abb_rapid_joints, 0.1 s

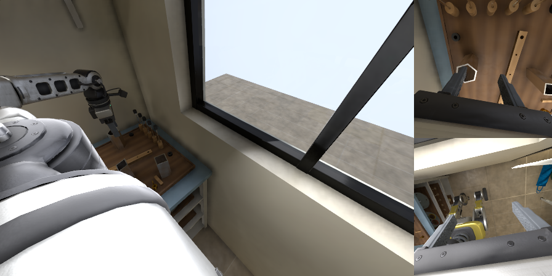R joints -4 131 43 131 -37 86 -124, 249 -205 405, 0 0 -100, 0 -100 0, 110. L joints 87 112 -102 81 -86 75 -47, 186 667 135, 0 0 -100, -27 -96 1, 63. Torso joints 462. Base. Head 43 44. Camera 100 56 540, 53 49 -69, 68 -73 0
T_ROB_R: MoveAbsJ [-3.9,131.0,42.7,130.5,-37.0,85.8,-123.8], vmax, fine, tool0;
T_ROB_R: g_MoveTo 110.0;
T_ROB_L: MoveAbsJ [86.6,111.5,-102.2,81.0,-86.2,75.4,-46.6], vmax, fine, tool0;
T_ROB_L: g_MoveTo 62.5;
Set_torso [462.0];
Set_base [0.0,0.0,0.0];
Set_head [43.0,43.6];

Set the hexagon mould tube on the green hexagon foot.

T_ROB_L: MoveAbsJ [86.6,111.1,-101.3,78.7,-85.8,76.3,-48.4], vmax, fine, tool0;
Set_base [-0.1,0.0,0.0];
